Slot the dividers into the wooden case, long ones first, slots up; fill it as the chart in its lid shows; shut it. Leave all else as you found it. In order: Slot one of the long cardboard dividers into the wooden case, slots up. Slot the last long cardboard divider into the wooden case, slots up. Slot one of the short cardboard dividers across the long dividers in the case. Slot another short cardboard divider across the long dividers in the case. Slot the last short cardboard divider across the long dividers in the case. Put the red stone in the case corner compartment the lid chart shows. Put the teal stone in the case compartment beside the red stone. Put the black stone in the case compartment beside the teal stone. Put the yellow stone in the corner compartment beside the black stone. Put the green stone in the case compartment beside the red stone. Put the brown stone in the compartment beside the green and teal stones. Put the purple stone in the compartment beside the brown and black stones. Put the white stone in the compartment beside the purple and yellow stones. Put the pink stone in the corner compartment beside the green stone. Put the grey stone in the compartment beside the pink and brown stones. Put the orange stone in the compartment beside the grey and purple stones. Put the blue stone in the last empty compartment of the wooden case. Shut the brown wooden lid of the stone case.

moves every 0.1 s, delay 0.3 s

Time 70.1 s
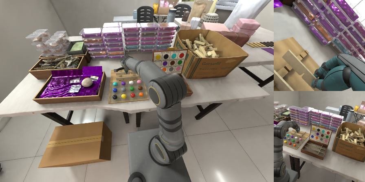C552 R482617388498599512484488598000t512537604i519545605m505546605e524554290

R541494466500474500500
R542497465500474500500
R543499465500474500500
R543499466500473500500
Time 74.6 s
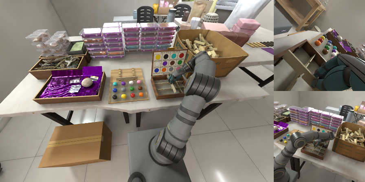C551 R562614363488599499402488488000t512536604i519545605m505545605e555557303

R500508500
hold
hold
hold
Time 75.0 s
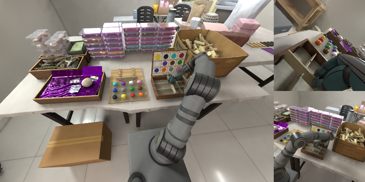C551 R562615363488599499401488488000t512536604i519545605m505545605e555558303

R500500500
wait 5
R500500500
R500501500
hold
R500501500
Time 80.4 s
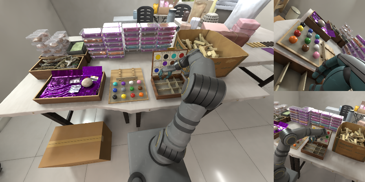C551 R543608367490599502405489528012t513527604i520552606m506552605e546549292

R448499513501527501500
R448499512501526501500
R448500513501526500500
R449500513500526500500
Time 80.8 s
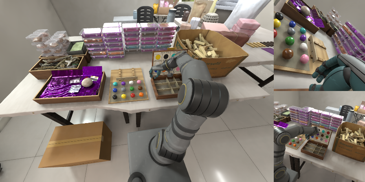C552 R529612369491599506417489555012t513527604i520552606m506552605e542550281

R449500513500527500500
R449500513500527500500
R448499513501527500500
R447499514501526501500
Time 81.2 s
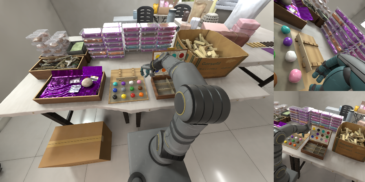C552 R514612373493599508435490576012t513527604i520552606m506552605e538548276

R447500514502526501500
R448504514502526501500
R452509513502526501500
R465514510502523501500
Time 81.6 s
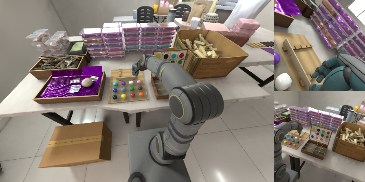C552 R498612377496600509459490591012t513527604i520552606m506552605e535548276

R478516507502518501500
R490513504
R497508502501506500500
R500503501
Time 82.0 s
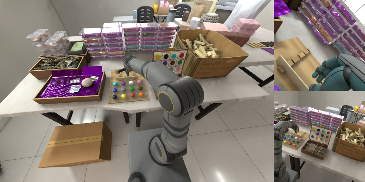C552 R485614380498599510481489598012t513527604i520552606m506552605e529550283

hold
hold
hold
hold
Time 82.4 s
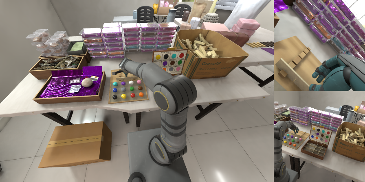C552 R482618381499599512490488599012t513527604i520552606m506552605e527551285

hold
R501500500
hold
R502501500
hold
R501500501
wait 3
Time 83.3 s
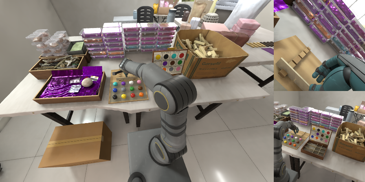C552 R483618381499599512491488599012t513527604i520552606m506552605e527551285

R501507501
R501513502500499501500
R501520502
R501520501t500501501i500496500m500497500
R501516501t500503501i500494500m500495500
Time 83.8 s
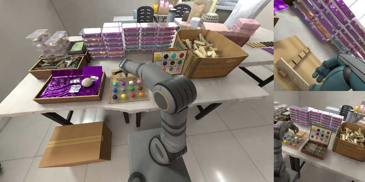C552 R483618381499599512491488599012t513527604i520552606m506552605e527552285

Rt500504501i500494500m500495500
R500505500t500506500i500493500m500495500
Rt500506500m500495500
Rt500504499i500498499m500499499
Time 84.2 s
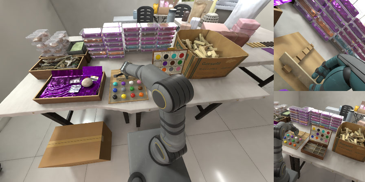C552 R483624381498599512490488599008t513528605i520549606m506549605e526552287

Rt502517493i497491496m499493496
Rt505531482i495484492m498486491
Rt507539473i494479488m498481488
R501498501
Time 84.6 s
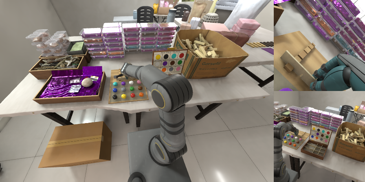C551 R480621384498599512489488599000t512532605i521544606m506545606e524548290

R501491501t506536475i493478488m498481487
R501483500
R501473500500495500500
R503467499500489500500
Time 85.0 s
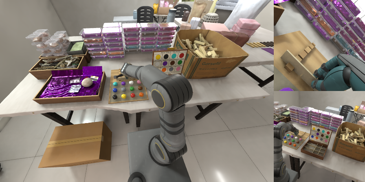C552 R483625381498599512490488599000t512535604i520544606m505545605e525552287

R509464496500482500500
R516466490499478500500
R524474485500475500500
R530484480500474500500
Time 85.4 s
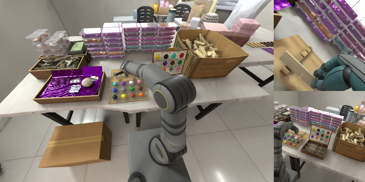C552 R483619381498599512486488598000t512535604i521544606m505545605e527551285

R534492478500474500500
R536496477500474500500
R537498477500474500500
R537498476501473501500
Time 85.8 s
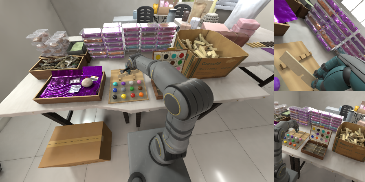C552 R489611377495599510463489592000t512535604i521544606m505545605e533549279

R537498477501473501500
R537497478501473501500
R538498480500473501500
R539498481500473500500
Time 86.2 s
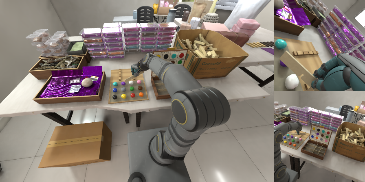C552 R500610370493599509440489579000t512535604i521544606m505545605e536548272

R541499484500474500500i493478487
R542499486500474500500
R543499489500474500500
R544499491500474500500
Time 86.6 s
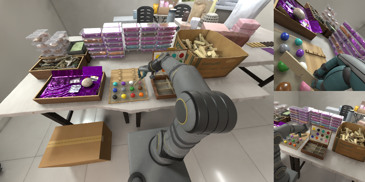C552 R511609363490599507420488559000t512535604i521544606m505545605e537547271

R544499494500474500500
R544499496499474500500
R545499499499474500500
R544500502499475500500
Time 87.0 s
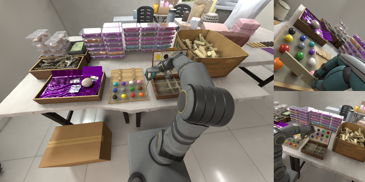C552 R524609359488599504407488535000t512535604i520543605m505545605e540548276

R542503503500477500500
R539507504500481500500
R529513503500487500500
R520517502
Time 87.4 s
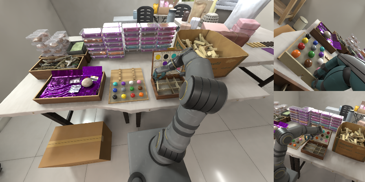C551 R536604361488599501401487507000t512535604i520543605m505545605e543547289

R510515500
hold
hold
hold
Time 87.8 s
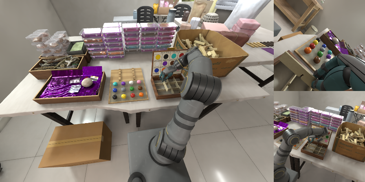C551 R546608362487599499401487490000t512535604i520543605m505545605e548552297

hold
hold
hold
hold
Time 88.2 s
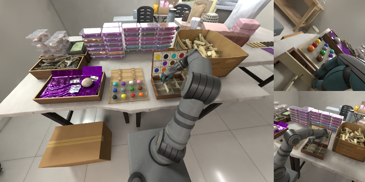C551 R547610361488599499401488490000t512535604i520543605m505545605e549552297

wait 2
R500502500498504502500
R501504500496506504500t508536476i493477487
R501507501495507504500
R501509501
R500508501
R500506501
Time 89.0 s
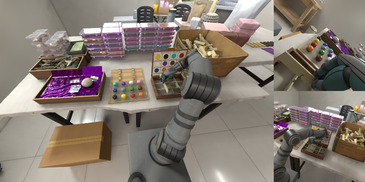C551 R547610361485599497401485494000t512535604i520543606m505545605e549552297

R500504501502500500500
R500504500504500501500
R500503499
R500502499503500500500
